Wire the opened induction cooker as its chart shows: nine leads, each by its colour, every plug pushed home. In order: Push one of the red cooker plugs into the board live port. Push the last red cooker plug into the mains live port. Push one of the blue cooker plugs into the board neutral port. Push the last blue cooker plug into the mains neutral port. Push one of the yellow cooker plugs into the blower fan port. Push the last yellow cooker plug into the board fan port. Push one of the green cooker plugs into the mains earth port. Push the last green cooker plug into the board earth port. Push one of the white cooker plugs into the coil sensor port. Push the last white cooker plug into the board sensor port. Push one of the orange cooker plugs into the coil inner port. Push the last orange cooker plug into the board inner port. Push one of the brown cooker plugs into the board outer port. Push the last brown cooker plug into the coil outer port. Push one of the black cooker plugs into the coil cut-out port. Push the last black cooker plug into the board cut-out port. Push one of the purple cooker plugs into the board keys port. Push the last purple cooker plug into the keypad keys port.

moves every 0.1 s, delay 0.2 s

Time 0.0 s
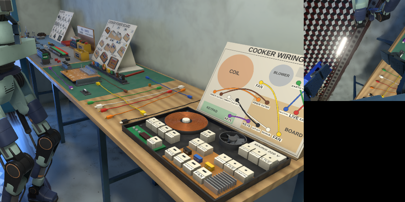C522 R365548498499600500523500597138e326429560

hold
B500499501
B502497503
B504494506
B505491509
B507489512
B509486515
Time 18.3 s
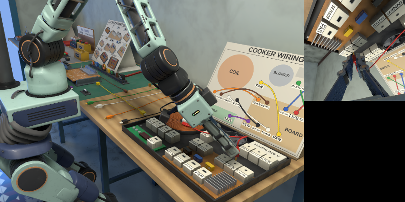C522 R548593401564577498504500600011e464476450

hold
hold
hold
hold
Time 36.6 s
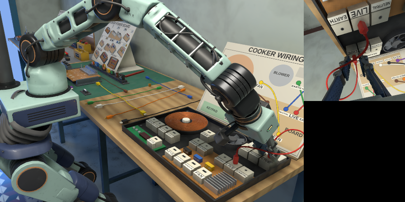C522 R575598405551578536445497583025e477505429

R490482493e495489501
R484473489501498499500e490485499
R482467490502498499500
R485459499501499502500
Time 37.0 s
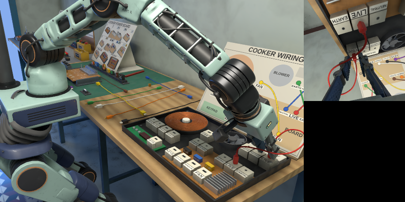C522 R572593403550578537444497583025e475501429

R490454513500501507500
R497455527500503511500
R502460535500506514500
R501470544499508516500
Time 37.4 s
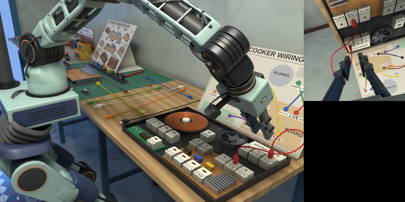C522 R566575404546580537445493583025e471490435

R497480551498509516500
R493489553498509515500
R490496553498509514500
R488501553498510513500
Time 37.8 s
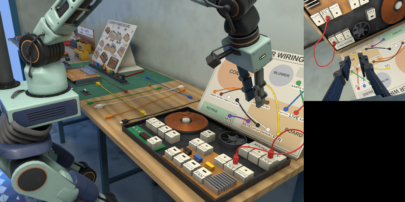C522 R566563424532590530458484589025e471482452

R487503553499510512500
R486505553499510512500
R485506553499510513500
R484508553500509513500e500498531
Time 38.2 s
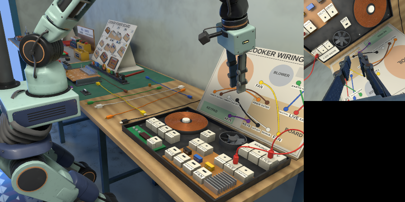C522 R560564447518595524475481595025e469476467

R484509552500509512500e500500529
R483510552501510511500e499501526
R483510552501510511500e500502523
R483511551501509511500
